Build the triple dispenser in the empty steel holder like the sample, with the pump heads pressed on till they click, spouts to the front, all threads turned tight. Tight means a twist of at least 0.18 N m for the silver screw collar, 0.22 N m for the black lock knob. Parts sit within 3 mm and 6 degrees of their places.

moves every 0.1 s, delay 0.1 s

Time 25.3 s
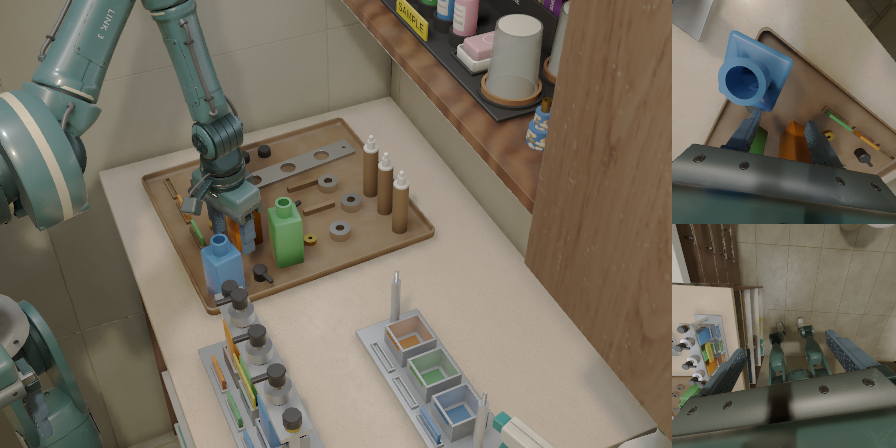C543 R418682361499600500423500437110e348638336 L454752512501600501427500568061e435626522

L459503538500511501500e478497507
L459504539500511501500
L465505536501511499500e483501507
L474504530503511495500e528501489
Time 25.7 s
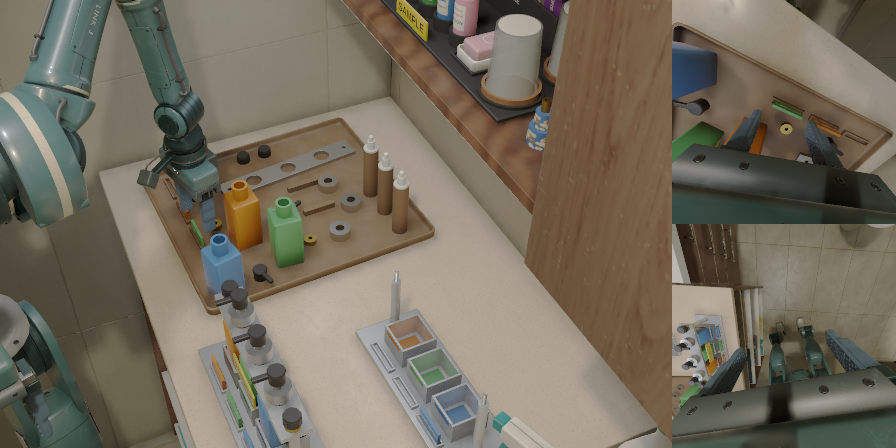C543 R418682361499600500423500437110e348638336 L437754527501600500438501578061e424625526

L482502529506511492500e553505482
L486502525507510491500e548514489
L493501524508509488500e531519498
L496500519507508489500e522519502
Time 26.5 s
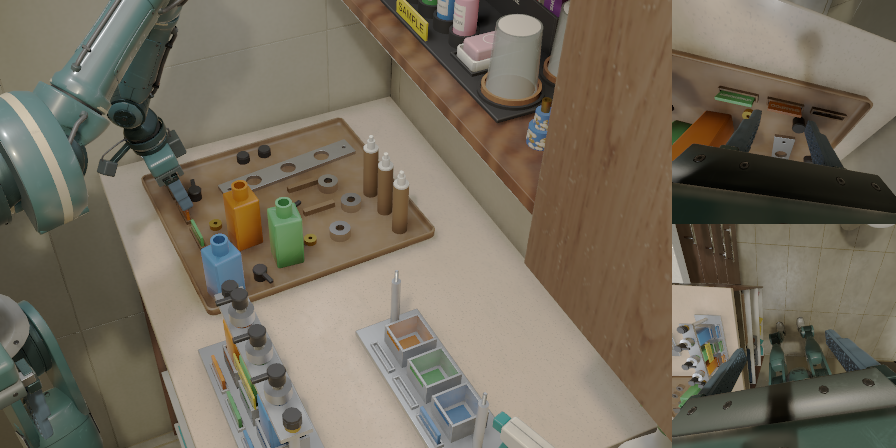C543 R418682361499600500423500437110e348638336 L429755543523597512455500589061e444634523

hold
hold
L501506499
L501511499e512514502
L501513499e516519502
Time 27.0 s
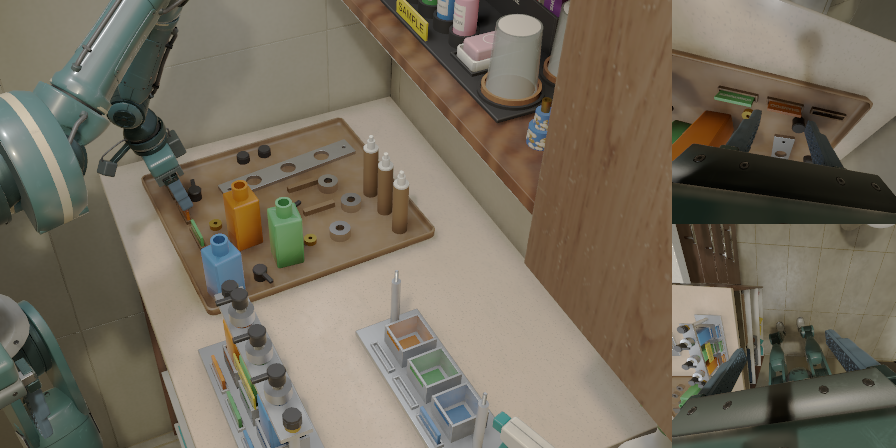C543 R418682361499600500423500437110e348638336 L430756543523597512455500589061e445635523

L501513500e515518501
L500509500e512514500
L500506500e509510499
Le506505499
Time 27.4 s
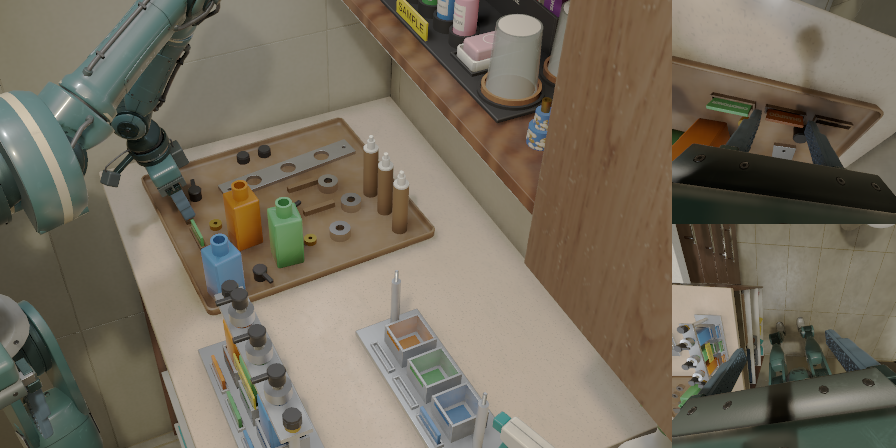C543 R418682361499600500423500437110e348638336 L430761543523597512455500589061e451642523

hold
hold
L499500500500500501485
hold
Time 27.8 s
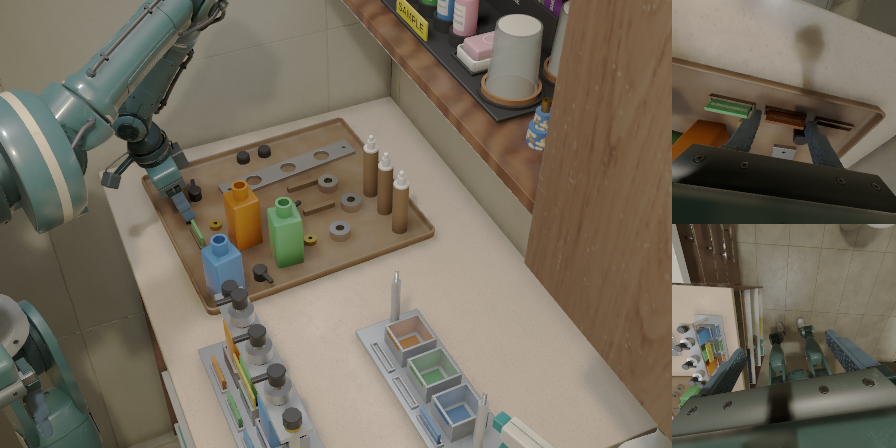C543 R418682361499600500423500437110e348638336 L430761543523597512455500589061e452643523

L500500500500500500500
hold
hold
hold
L502487500e503490491
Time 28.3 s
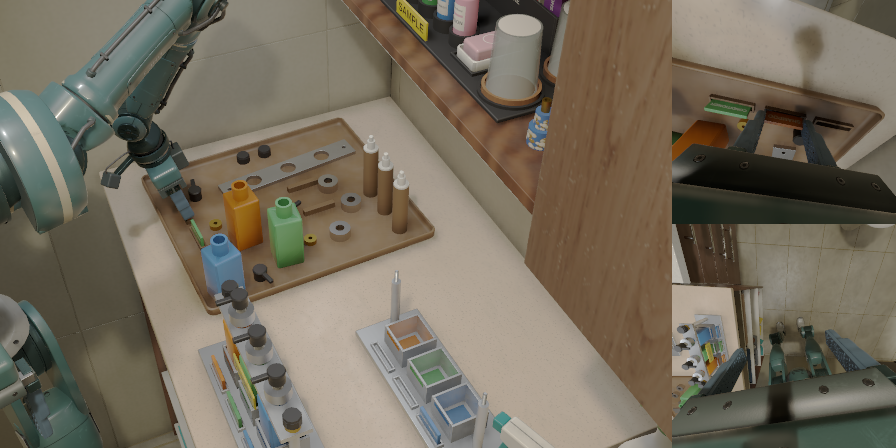C543 R418682361499600500423500437110e348638336 L430761543523597512455500589051e452643523

L506475501500498500500e507480480
L521472504500492500500e505471473
L537479506500485500500e496467475
L545484508500482500500
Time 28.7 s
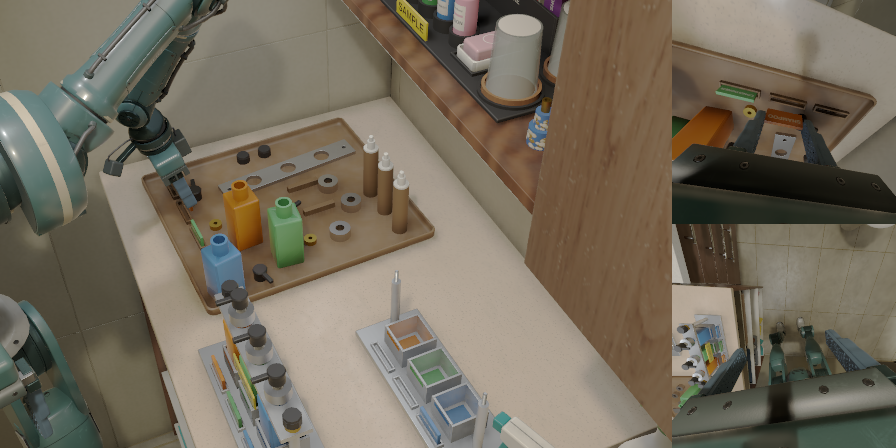C543 R418682361499600500423500437110e348638336 L433754544522597513451500587051e454636516

L547486508500482500500
L548488505499483500500
L549489502499486499500e498488488
L550492494500493499500e510495482
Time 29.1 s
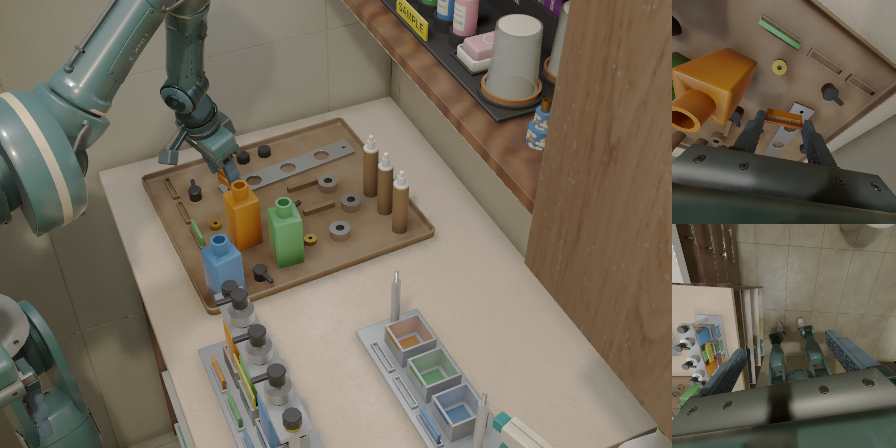C543 R418682361499600500423500437110e348638336 L452748546518597517431500572051e450625509

L551495485500500500500
L550498476500508500500
L548500470500514500500
L542502464500515499500
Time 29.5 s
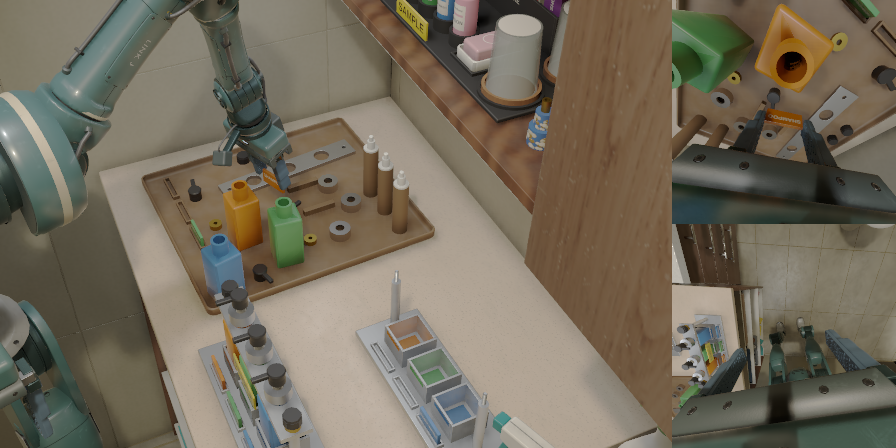C543 R418682361499600500423500437110e348638336 L474745541518597518430499572051e456624500

L538503459499514499500
L532504454499511499500
L526505452500508500500
L522505449500506500500
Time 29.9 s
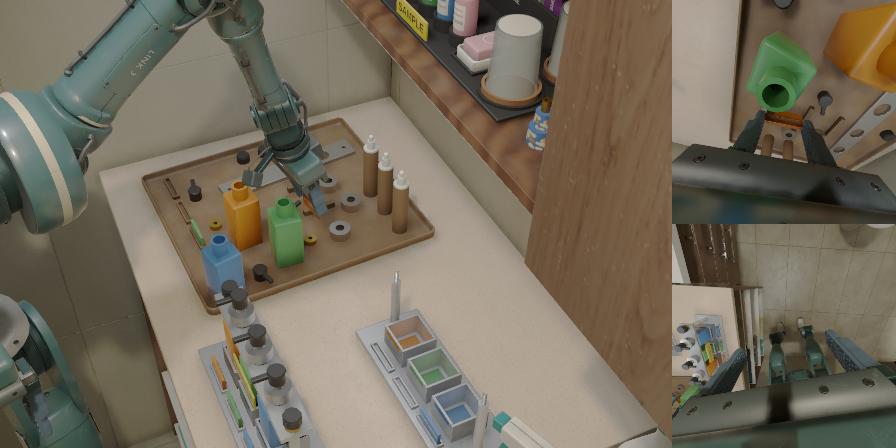C543 R418682361499600500423500437110e348638336 L489747525521597514446500584051e461625492

L519505448500505500500
L518505447500505500500
L517505448500505500500
L513504460
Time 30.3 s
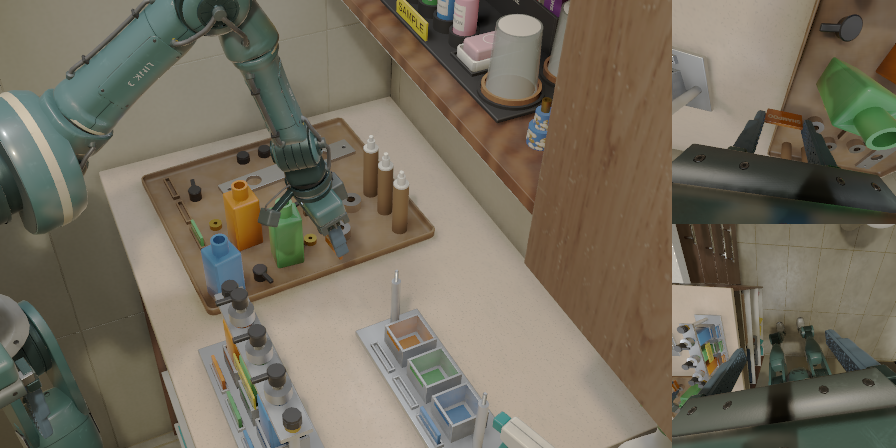C543 R418682361499600500423500437110e348638336 L498749503522597513453499588051e465625481

L508503473499502500500
L506502482499502500500
L505502483e502502486
L505502483500501500500e501502491
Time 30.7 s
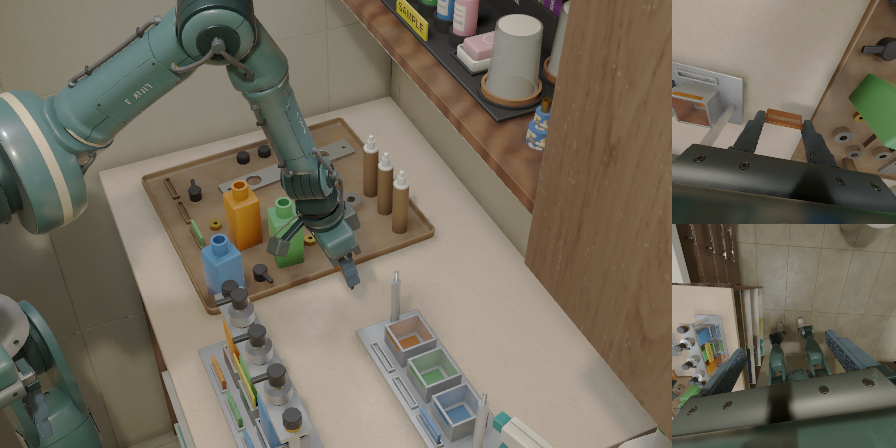C543 R418682361499600500423500436110e348638336 L502751490522597512456499590051e467627469

L505502483500502500500e500501496
L505501486e500501498
L505500488e500500500
L504501489e501500500
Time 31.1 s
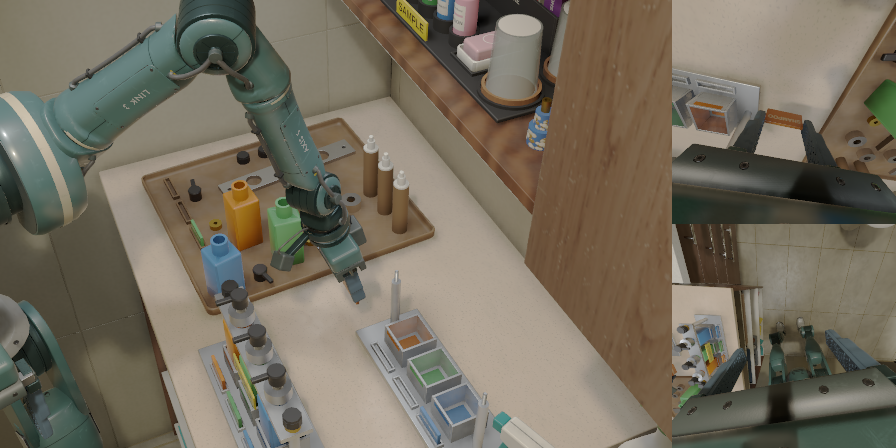C543 R418682361499600500423500437110e348638336 L504751483522597511458499591051e467628466

L504501490500500500500e501501500
L504501490500501500500e501501499
L503501490e501501499
L503501489e501501499
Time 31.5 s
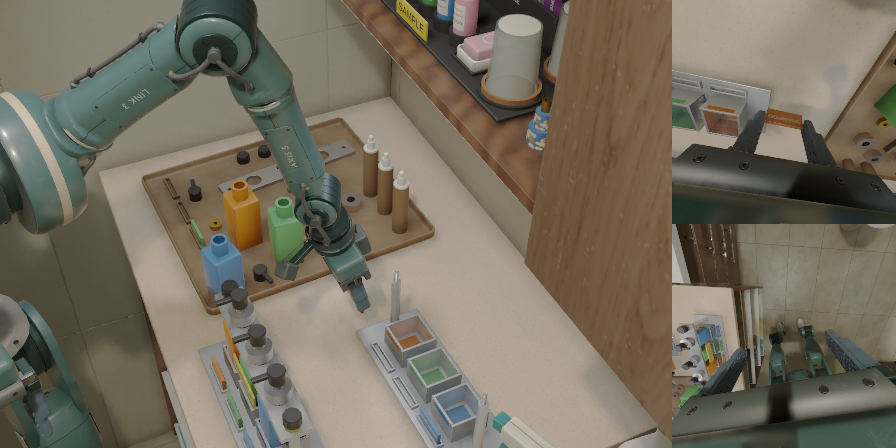C543 R418682361499600500423500436110e348638336 L506752479523597511459499591051e468628466

L503501490500500500500e501501499
L503501490500501500500e501502499
L503501490e501502499
L508502482e502504496
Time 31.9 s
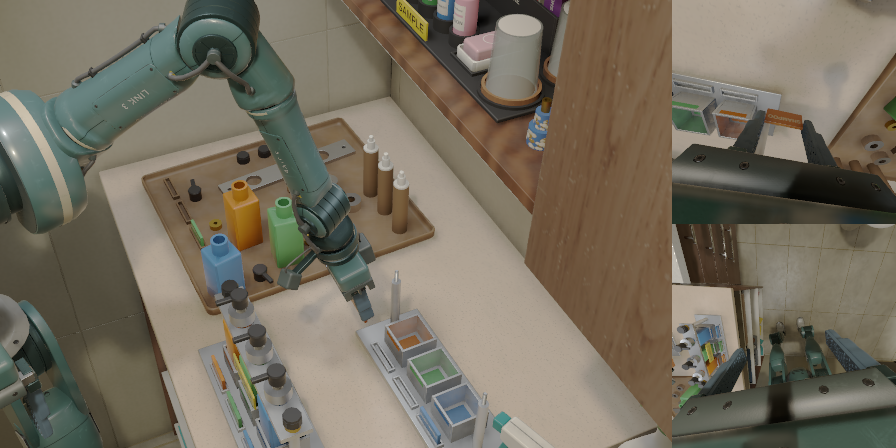C543 R418682361499600500423500437110e348638336 L507752475523597511460499592051e468628465

L515504467e505508491
L518505460e507511491
L517505467500499500500e507512496
L512505480499498500500e506510501
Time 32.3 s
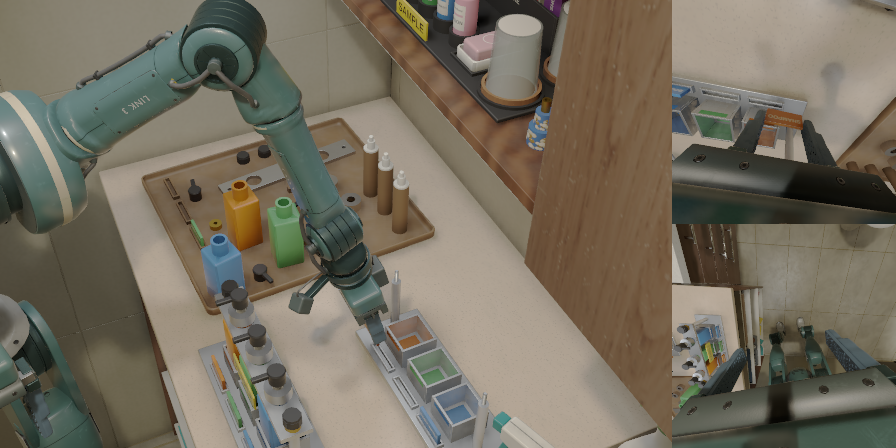C543 R418682361499600500423500437110e348638336 L512754463523597511460499592051e470631462

L506504491e505507503
L502504498e503504502
L500504500e503504502
L500504500e502503502
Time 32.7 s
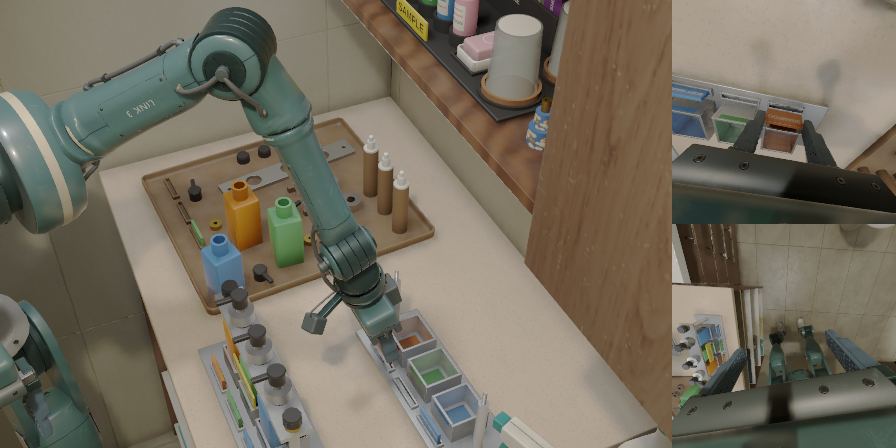C543 R418682361499600500423500436110e348638336 L515756458522597510459500591051e472635463

Le501501501
hold
hold
L500501501501499500500e501501501
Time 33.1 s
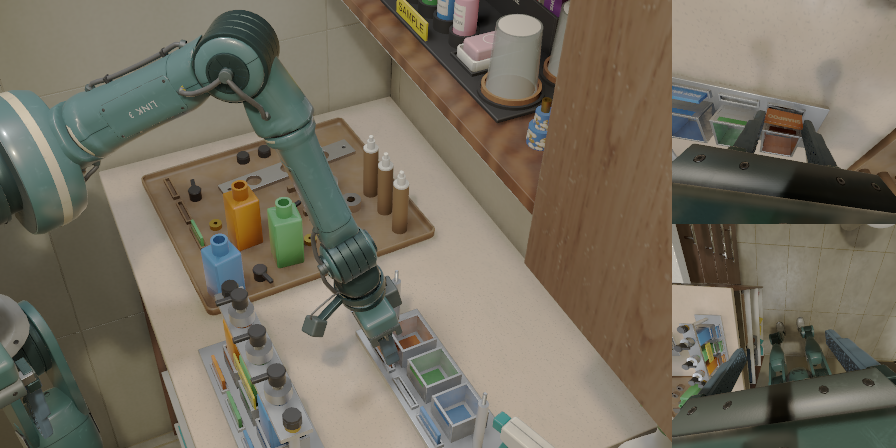C543 R418682361499600500423500436110e348638336 L515757458522597510459500591051e473635463

L500503502501498500500e502503503
L500505501500498500500e502504502
L500506500e502504501
L500507500e503505500
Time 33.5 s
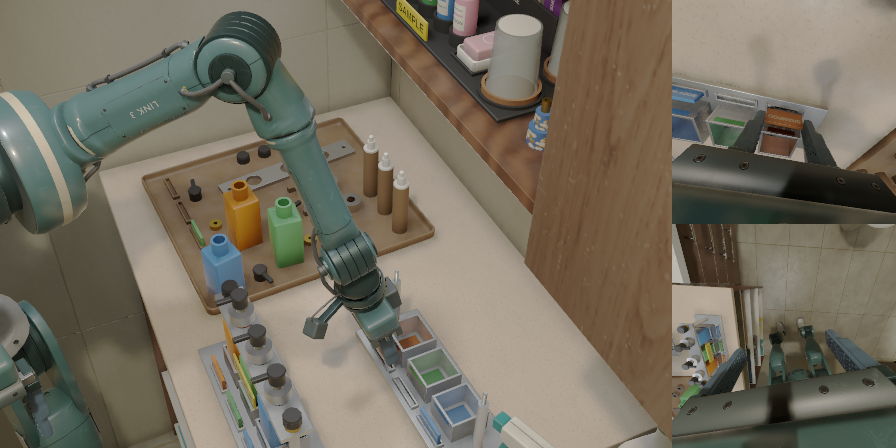C543 R418682361499600500423500437110e348638336 L515758458522597512457499590051e473636464

L500507500e503505501
Le502503501
hold
hold
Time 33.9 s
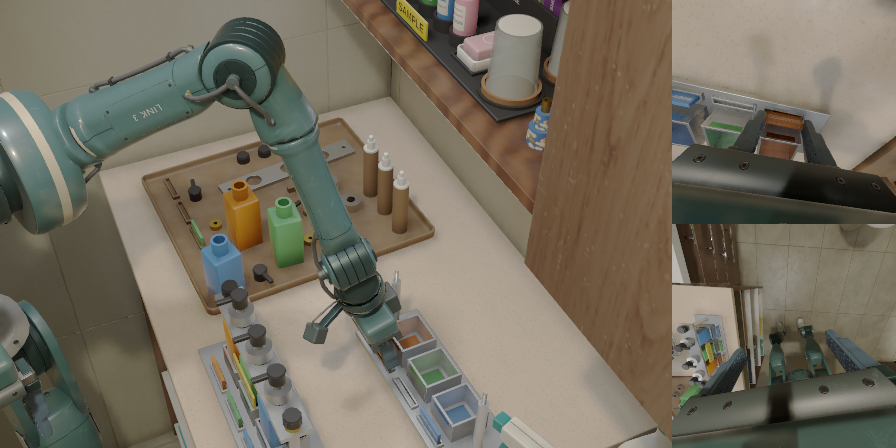C543 R418682361499600500423500437110e348638336 L515760458522597511457499590051e474638464

hold
L500501500500500500510
L500501500500500500508
hold
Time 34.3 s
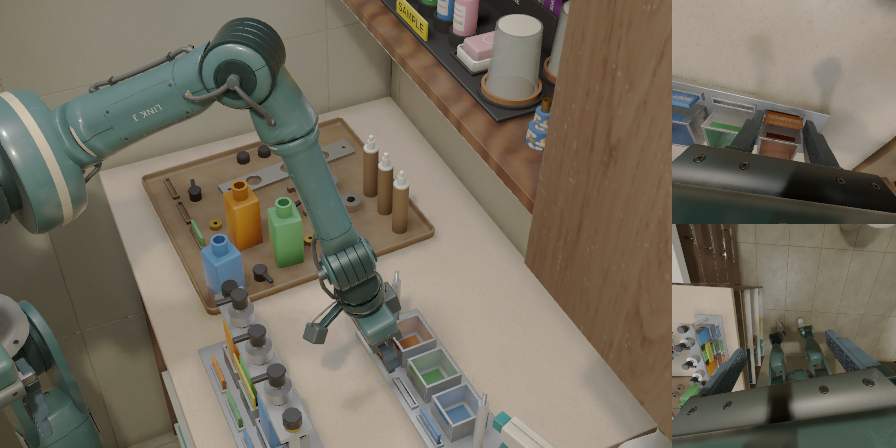C543 R418682361499600500423500437110e348638336 L515760458522597511457499590059e474638464

hold
L499492501500499500500e498495510
L497480503500497501500e493487526
L491469511498490502500e488482545
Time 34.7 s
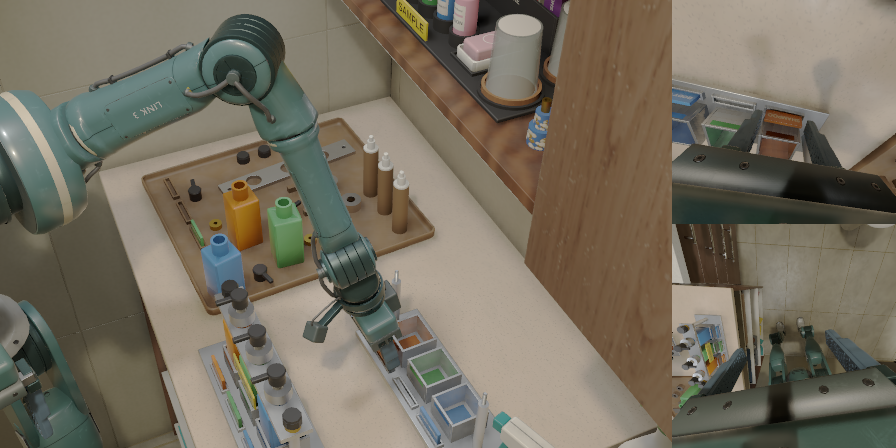C543 R418682361499600500423500437110e348638336 L515758458522597512456499590059e474638465

L480464522497479505500e482481559
L472464530495470507500e476480557
L469466532493467507500
L469467532493466507500
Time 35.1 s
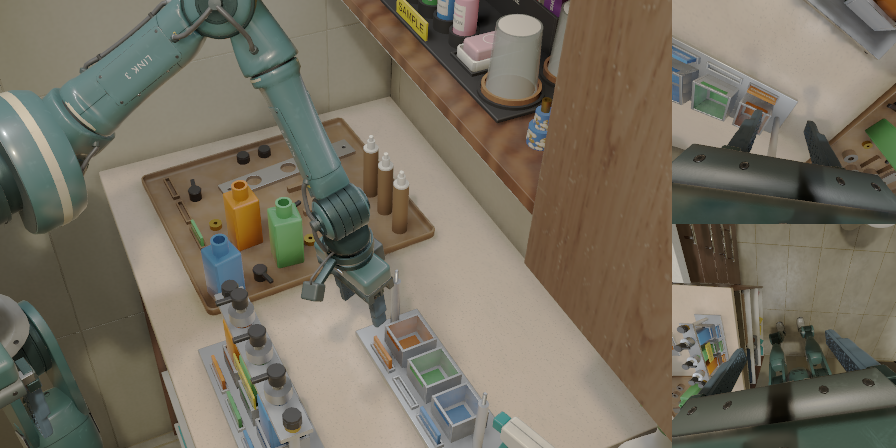C543 R418682362499600500423500436110e348638336 L507743467511599511430500572059e467630486

L470467531493467506500
L474471528493471505500
L479477522494476503500e467489529
L486485515496483502500e476497525
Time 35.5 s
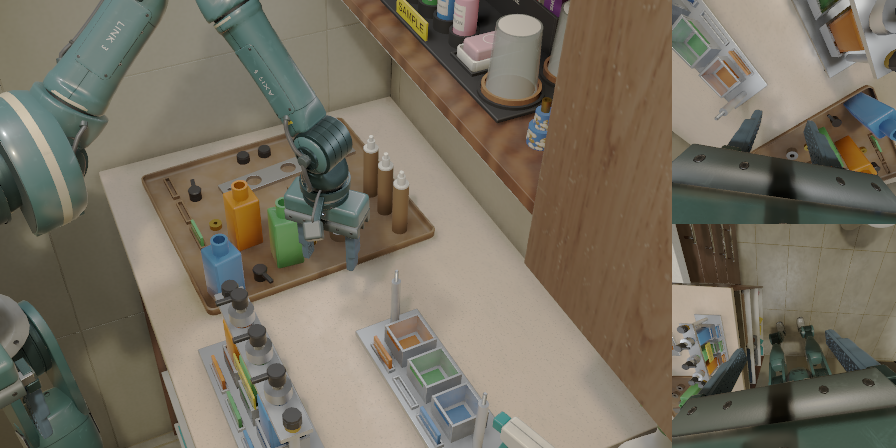C543 R418682361499600500423500437110e348638336 L495731479501600503406500535059e452621500

L493492508498491501500e487501516
L498497504e495501508
hold
hold
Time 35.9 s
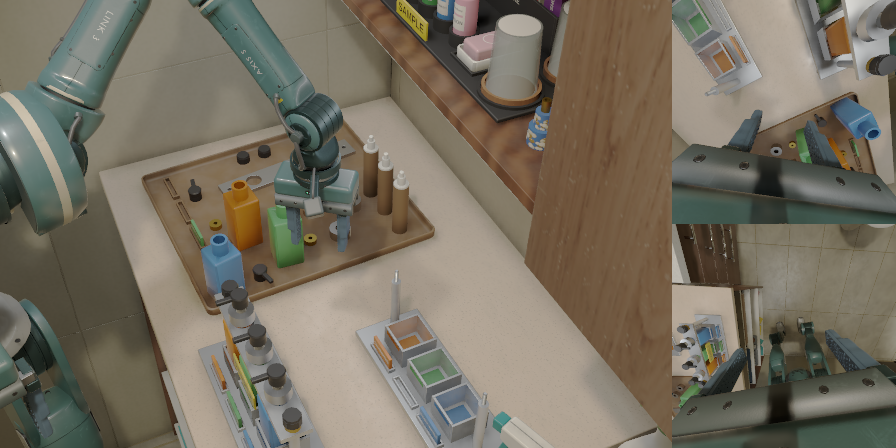C543 R418682361499600500423500437110e348638336 L492728482500600500403500524059e445620508

L500499500
hold
B504498503
B514494512
B529489526
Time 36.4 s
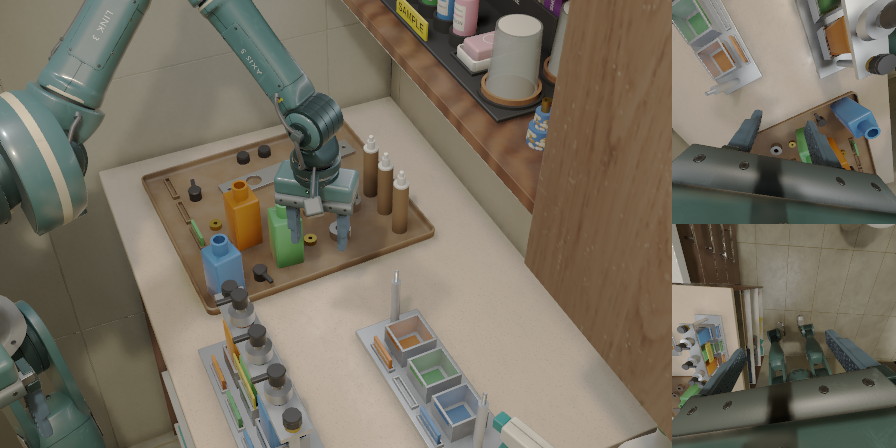C543 R418682361499600500423500436110e348638335 L492727482500600500403500524059e445620508

B543486537
B552483544
L501501499 B554482546
B549483543
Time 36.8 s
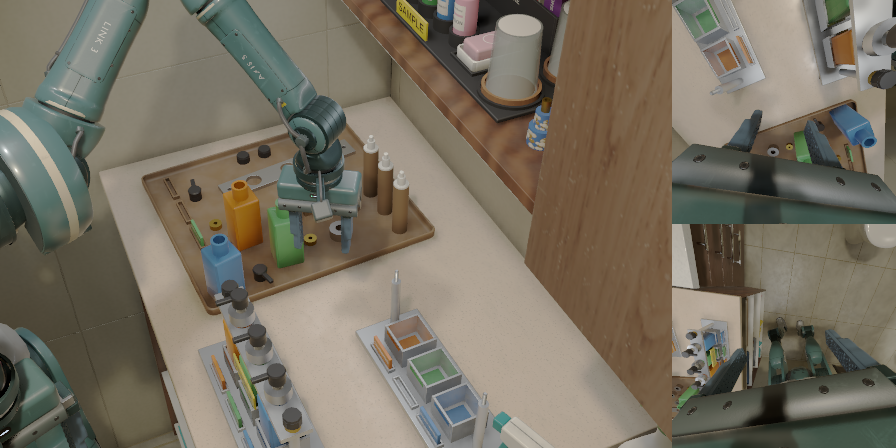C543 R432682352499600500429500429110e364638320 L494727479500600500401500515059e444620501

B540486535
B526491523
B511496509
hold
